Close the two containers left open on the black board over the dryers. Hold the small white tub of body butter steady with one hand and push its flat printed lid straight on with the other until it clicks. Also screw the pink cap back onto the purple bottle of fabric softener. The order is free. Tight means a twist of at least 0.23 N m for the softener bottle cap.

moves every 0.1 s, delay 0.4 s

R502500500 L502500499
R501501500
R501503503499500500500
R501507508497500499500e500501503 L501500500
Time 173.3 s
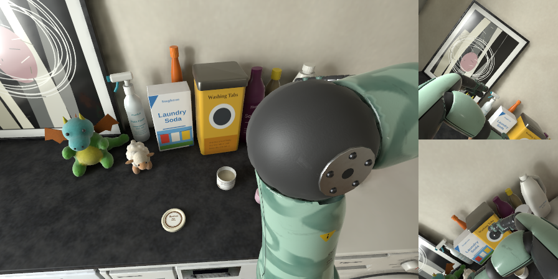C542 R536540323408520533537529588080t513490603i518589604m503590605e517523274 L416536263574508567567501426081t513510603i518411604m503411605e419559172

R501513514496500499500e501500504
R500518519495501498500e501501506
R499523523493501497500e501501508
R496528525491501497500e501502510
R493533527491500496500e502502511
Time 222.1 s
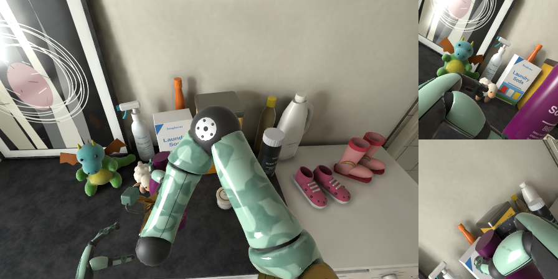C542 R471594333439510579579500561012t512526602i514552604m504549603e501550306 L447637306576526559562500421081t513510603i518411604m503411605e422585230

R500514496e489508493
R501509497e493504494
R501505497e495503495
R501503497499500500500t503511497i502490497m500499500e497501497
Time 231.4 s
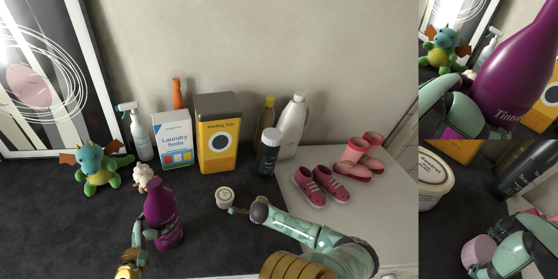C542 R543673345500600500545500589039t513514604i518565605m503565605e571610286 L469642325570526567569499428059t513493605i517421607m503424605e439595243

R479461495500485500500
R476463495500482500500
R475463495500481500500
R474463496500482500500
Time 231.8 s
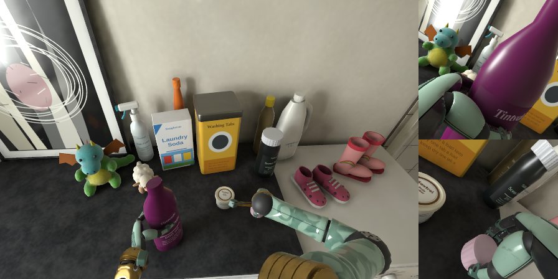C542 R541659345500600500540500592039t513513604i518565605m503564605e574604287 L469642325570526567569499428059t513493605i517419607m503424605e439595243

R474464498500482500500
R475464500500481500500
R475463500500481501500e492490517
R474462497500482501500e491490518
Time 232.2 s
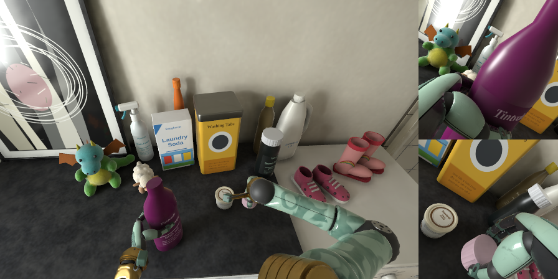C542 R531644344500600500518500598038t513513604i518565605m503564605e575599290 L469642325570526567569499428059t513493605i517419607m503424605e439595243

R474462494500482500500
R475463490500482500500
R476464488500482501500
R476464490500482501500
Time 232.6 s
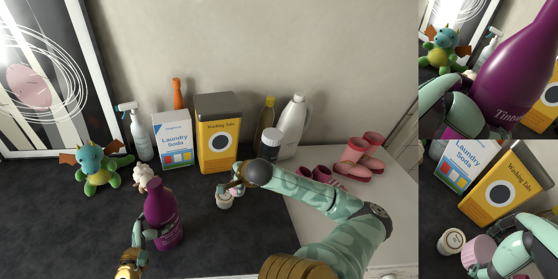C542 R519626344500600500486500599038t513513604i518565605m503564605e572593299 L469642325570526567569499428059t513493605i517419607m503424605e439595243

R475464493500481500500
R473466494500481500500
R471470494500482501500
R468477494500482501500
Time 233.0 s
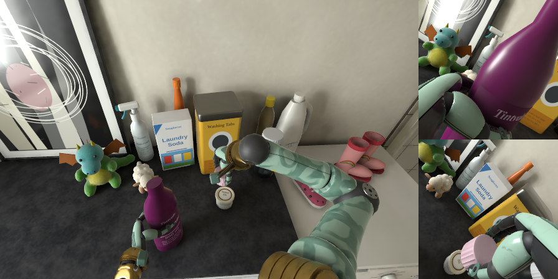C542 R509612341500600500462500593038t513513604i518565605m503564605e568587305 L469642325570526567569499428059t513493605i517419607m503424605e439595243

R465485493500482501500
R462491493500482501500
R462494493500482501500
R469497494501486501500
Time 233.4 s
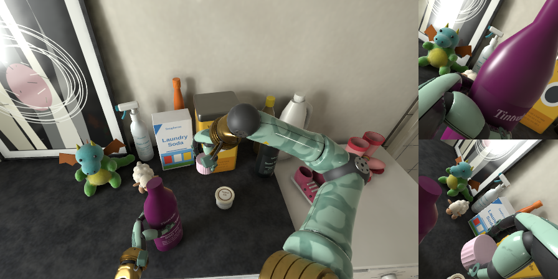C542 R495596338501600500435501576038t513513604i518565605m503564605e560571312 L469642325570526567569499428059t513493605i517419607m503424605e439595243

R478498495501490501500
R489499496500495501500
Lt500479498i500506501
hold
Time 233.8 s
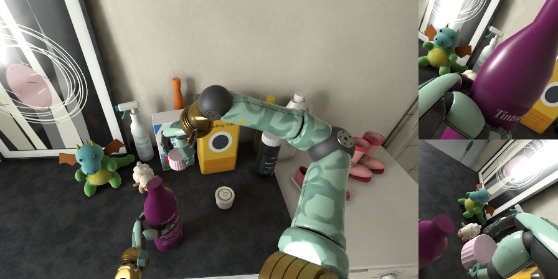C542 R481592336501600500418501558038t513513604i518565605m503564605e552563315 L469642325570526567569499428059t513493605i517419607m503424605e439595243

hold
R500500498
hold
hold
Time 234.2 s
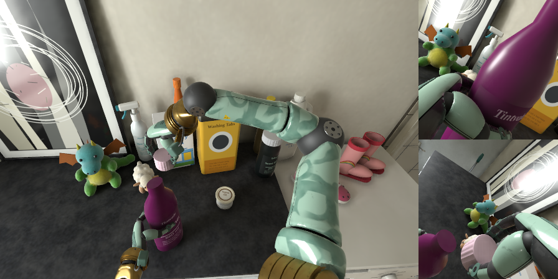C542 R475591336500600500413500550038t513513604i518565605m503564605e548561315 L469642325570526567569499428059t513493605i517420607m503424605e440595243

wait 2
R497502491
R493503484
R489504478
R488506474500499500500
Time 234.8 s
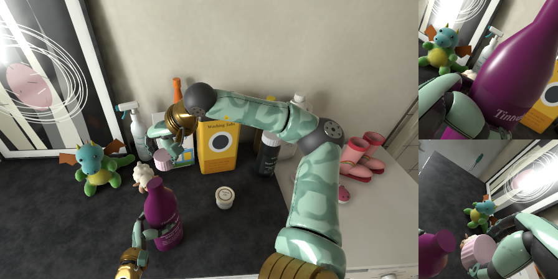C542 R474591336500600500413500550038t513513604i518565605m503564605e548561315 L469642325570526567569499428059t513493605i517421607m503424605e439595243

R491511480
R496514490
R500515496
R501515498
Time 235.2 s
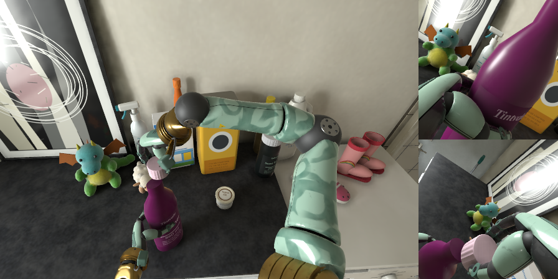C542 R470593328500600500413500550038t513513604i518565605m503564605e545558316 L469642325570526567569499428059t513493605i517421607m503424605e439595243

R500513498
R500511498
R500508498
R500505498500504500500
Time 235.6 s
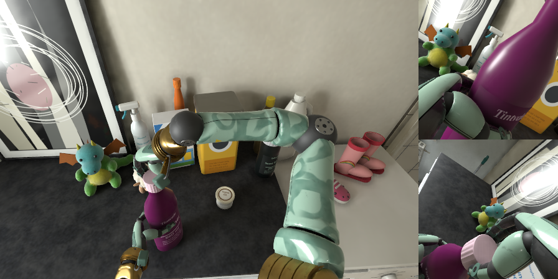C542 R469600326500600500413500549038t513513604i518565605m503564605e545560316 L469642326570526567569499428059t513493605i517421607m503424605e440595243

R501503497500523499500
R501503497500543499500
R500503498500552500500t504525494i498483496m501491498
R500503499500554500500e457482497
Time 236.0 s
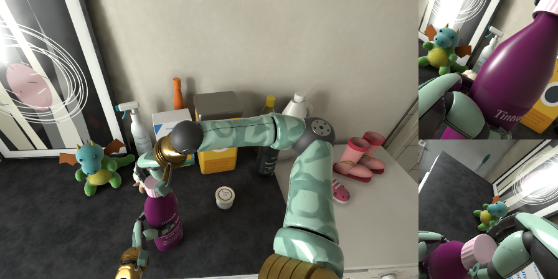C542 R469603326500600500414500550038t512514604i518565605m503564605e545561317 L469642325570526567569499428059t513493605i517421607m503424605e440595243

R500503499500554500500
R501503498500554500500
R502503497500554499500
R501503497500554499500e457494484
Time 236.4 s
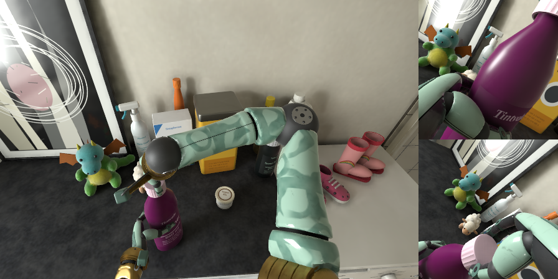C542 R469604326500600500469500595038t512514604i517565605m503564605e531552316 L469642326570526567569500428058t513493605i517421607m503424605e440596244

R501503498500553499500e458492478
R501502498500553500500e461496477
R501502498501554500500e464505481
R501502498501550500500
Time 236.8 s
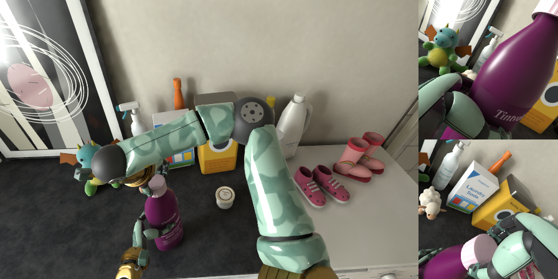C542 R469604326500600500548500587038t513513604i517565605m503564605e512548311 L469642326570526567569499428059t513493605i517421607m503424605e440596244

R501502497500531500500
R501502497500511500500
hold
hold
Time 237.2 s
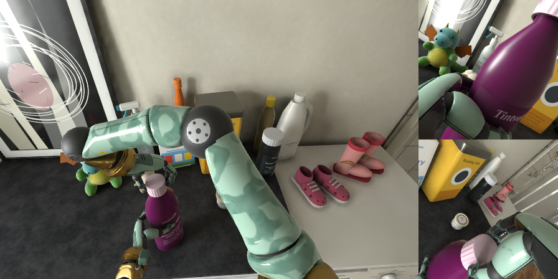C542 R470604326500600500594500535038t513513604i517565605m504564605e501546304 L470642326570526567569499428059t513493605i517421607m503424605e441596244

Rt501519496i500487498m501494499
Rt500507500i500496500m500498500 L500499498
Rt500499500i500501500m500501500
Rt500498500i499502500m500502500
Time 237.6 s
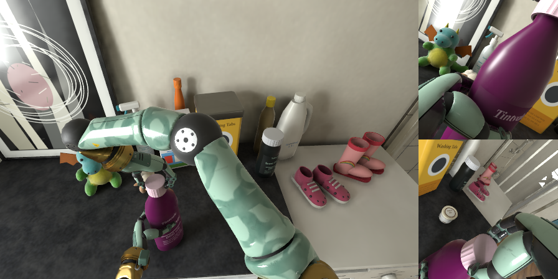C542 R470604326500600500598500518038t513513604i517565605m504564605e498549303 L470642326570526567569499428059t513493605i517421607m503424605e441595244

Rt500498500i499503500m500503500
Rt500497500i500504500m500504500
Rt500492500i500509500m500508500
Rt500494500i501506500m500507500
Rm500505500
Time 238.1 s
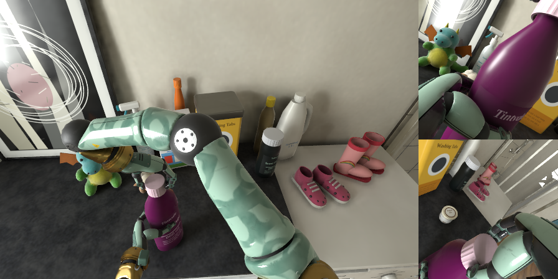C542 R470604326500600500598500518043t513510605i517567605m504566605e497549303 L470642326570526567569499428059t513493605i517421607m503424605e440595244

hold
R501500498500497500500e497500497
R501500498500478500500
R501499498500457500500
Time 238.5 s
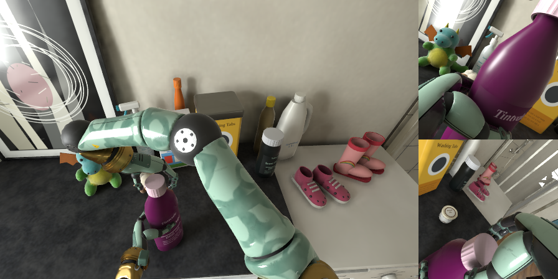C542 R469604326500600500598500518057t513504605i518574605m503574605e497549303 L470642326570526567569499428059t513493605i517421607m503424605e440595243

R501499498500448500500
R501499498500447500500
R501500498500448500500
R500500497500448500500
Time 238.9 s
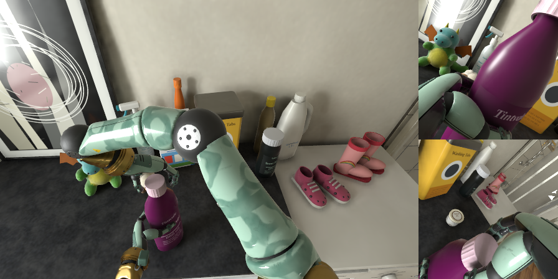C542 R470604326500600500587500549058t513504605i518574605m503574605e501544302 L470642326570526567569499428059t513493605i517421607m503424605e440595243

R500500497500447500500
R500500498500447500500
R501500498499448500500
R501500498499448500500
